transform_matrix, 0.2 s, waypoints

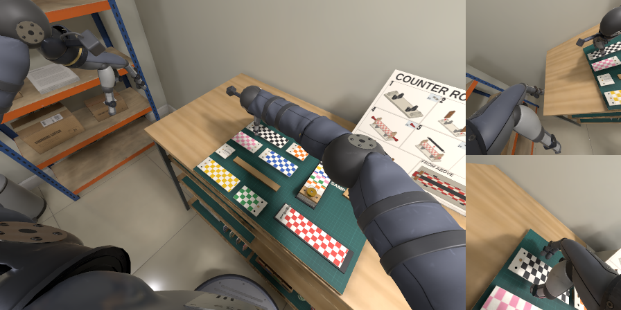R 688 78 46, 2 -1 -100, 91 -42 2, 64, tips 15 8 125, 24 86 125, 6 86 125, -10 40 66, -22 39 60. L 449 413 270, 0 0 -100, -100 0 0, 96, tips 15 12 123, 23 -106 124, 6 -106 125, -10 -40 67, -21 -39 60. Base. Head 17 51. Camera 123 23 560, 60 19 -78, 30 -95 0
right matrix: 0.416 0.909 0.022 0.688 0.910 -0.415 -0.012 0.078 -0.002 0.025 -1.000 0.046; gripper: 0.064; thumb: 0.015 0.008 0.125; index: 0.024 0.086 0.125; middle: 0.006 0.086 0.125; ring: -0.010 0.040 0.066; little: -0.022 0.039 0.060
left matrix: 0.000 -1.000 0.000 0.449 -1.000 0.000 0.000 0.413 0.000 0.000 -1.000 0.270; gripper: 0.096; thumb: 0.015 0.012 0.123; index: 0.023 -0.106 0.124; middle: 0.006 -0.106 0.125; ring: -0.010 -0.040 0.067; little: -0.021 -0.039 0.060
base: 0.000 0.000 0.000
head: 0.305 0.891

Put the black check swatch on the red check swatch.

right matrix: 0.415 0.910 0.022 0.688 0.910 -0.415 -0.012 0.078 -0.002 0.025 -1.000 0.032; thumb: 0.015 0.009 0.125; index: 0.024 0.085 0.125; little: -0.022 0.039 0.059
left matrix: 0.000 -1.000 -0.001 0.449 -1.000 0.000 0.000 0.414 0.000 0.001 -1.000 0.270; middle: 0.005 -0.106 0.125; ring: -0.010 -0.040 0.066
